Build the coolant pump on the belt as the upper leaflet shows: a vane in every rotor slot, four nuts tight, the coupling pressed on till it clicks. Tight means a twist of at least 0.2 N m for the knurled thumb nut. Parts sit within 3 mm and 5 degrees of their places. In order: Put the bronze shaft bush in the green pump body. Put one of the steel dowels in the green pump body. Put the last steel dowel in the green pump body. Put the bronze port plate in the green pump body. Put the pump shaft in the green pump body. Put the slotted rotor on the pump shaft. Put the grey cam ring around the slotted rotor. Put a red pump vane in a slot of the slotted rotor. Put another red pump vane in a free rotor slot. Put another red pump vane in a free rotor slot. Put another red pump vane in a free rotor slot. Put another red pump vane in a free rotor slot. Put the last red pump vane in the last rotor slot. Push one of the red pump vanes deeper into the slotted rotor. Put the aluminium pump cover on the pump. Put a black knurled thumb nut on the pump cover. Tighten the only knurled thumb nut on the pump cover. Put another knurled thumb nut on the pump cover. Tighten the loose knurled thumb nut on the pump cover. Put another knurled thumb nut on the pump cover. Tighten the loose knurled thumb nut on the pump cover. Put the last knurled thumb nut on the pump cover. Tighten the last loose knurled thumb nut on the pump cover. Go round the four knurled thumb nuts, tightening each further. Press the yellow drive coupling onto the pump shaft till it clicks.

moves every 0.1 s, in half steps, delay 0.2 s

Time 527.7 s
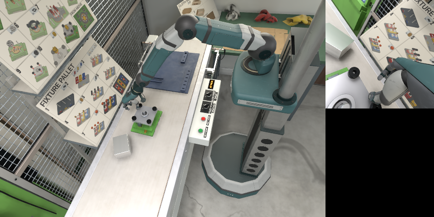C552 R421746440505600500400505499022t516521624i515573625m507544574e506625444

R523500542500508500500
R535502545500508500500t496495500
R543504537t494490501
R544504523500502498500t493484502
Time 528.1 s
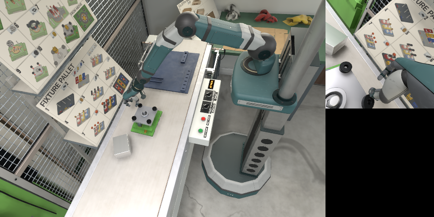C552 R424745448505600500400505505011t519532622i515573625m507544574e507623448

R533500501t497485502
R517500488500498500500t500497501
R502502474500496500500t502502500
R490500465500494500500
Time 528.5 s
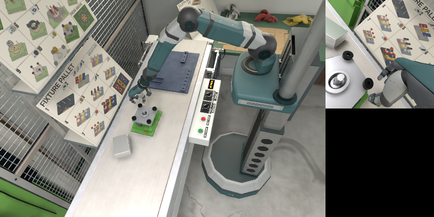C552 R431745449505600500400505506028t513516625i515573625m507544574e508620449

R477500458500492500500
R469500458500492500500t501502500
R463500467500494500500
R462500479500496500500t502509499
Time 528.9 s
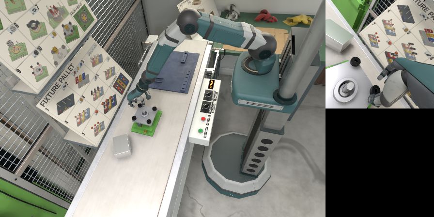C552 R427746442505600500400505501031t514513625i515573625m507544574e507622445

R470500497t500508499
R485500511500502502500t500503500
R498498526500506502500t499500500
R512500538500508500500t499498500
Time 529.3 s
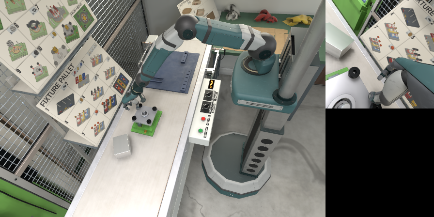C552 R421746440505600500400505500022t516522624i515573625m507544574e506626444

R523500542500508500500
R533500543500506500500t495495501
R543502537500506498500t493489502
R544504523t493483503
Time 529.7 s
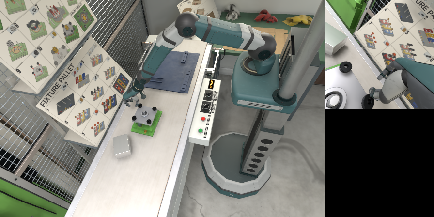C552 R424745448504600500400504505011t520533622i515573625m507544574e507623448

R533502501t497484502
R517502488500498500500t500497500
R502502476500494500500t502502500
R490500465500492500500t502504499
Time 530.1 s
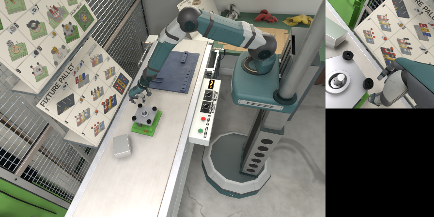C552 R431746449505600500400505506028t513515625i515573625m507544574e508620449

R477498458500492500500
R469500458500492500500t501502500
R463500467t502505500
R462500479500496500500t502510500
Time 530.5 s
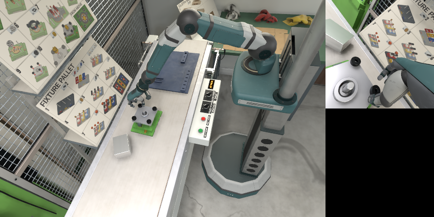C552 R427746442505600500400505501031t514512625i515573625m507544574e507622445

R470500497500500500500t500509499
R483500510t500503500
R498498526500504502500t499500500
R512500536500506500500t499498500
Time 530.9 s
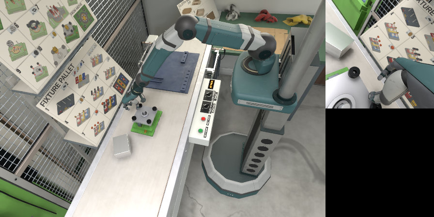C552 R421746440506600500400506500022t516522624i515573625m507544574e506626444

R523500542500508500500
R533500545500508500500
R543502537500506500500t493489501
R544504525500504498500t493483502
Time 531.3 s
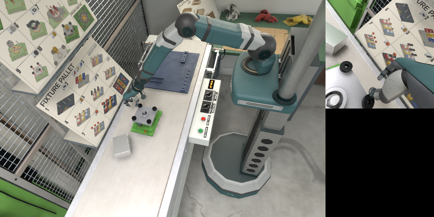C552 R423745447505600500400505504013t520531623i515573625m507544574e506624447

R527502508t497485502
Rt500497501
R500502502500500500500t502502500
Rt502505500
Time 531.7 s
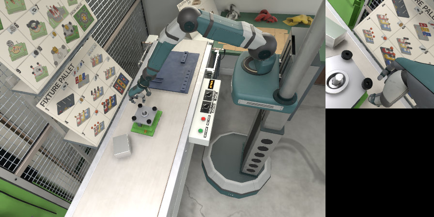C552 R429746451505600500400505507028t513515625i515573625m507544574e508621449

hold
R502498499
R506500493
R508500485500498500500
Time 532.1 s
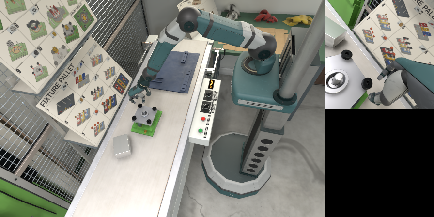C552 R430746451505600500400505507023t515520625i515573625m507544574e508621449

R502500472500494500500
R490500463500492500500
R477500458500492500500
R468500460500492500500
